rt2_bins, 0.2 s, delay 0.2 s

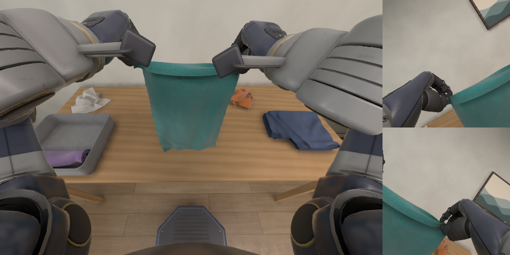R 417 -105 1277, 61 11 -79, 79 -1 61, 0, tips 18 41 124, 25 56 126, 3 52 125, -13 47 121, -28 49 109. L 415 117 1292, 61 -10 -79, -79 -1 -61, 0, tips 14 -49 121, 24 -55 126, 4 -56 126, -13 -48 121, -28 -51 109. Base. Head 0 52. Camera 109 0 1427, 62 0 -79, 0 -100 0

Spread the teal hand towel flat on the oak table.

0 128 128 128 128 128 128 255 128 128 128 128 128 128 128 128 128 128 128 128 128 128 128 128 128 128 128 128 128 255 128 128 128 128 128 128 128 128 128 128 128 128 128 128 128 128 128 128 128 128
